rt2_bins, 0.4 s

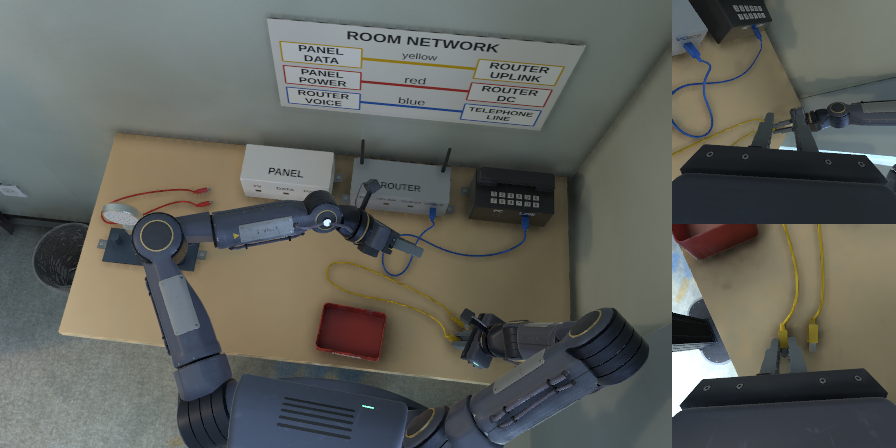R 320 -263 19, 15 40 -90, 94 -34 0, 12. L 455 -124 219, -5 -85 -52, -53 -42 74, 29. Base. Camera -26 -39 1471, 38 6 -92, 13 -99 -1

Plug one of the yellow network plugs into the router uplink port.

0 140 131 170 131 113 154 255 128 128 128 128 128 128 188 128 128 128
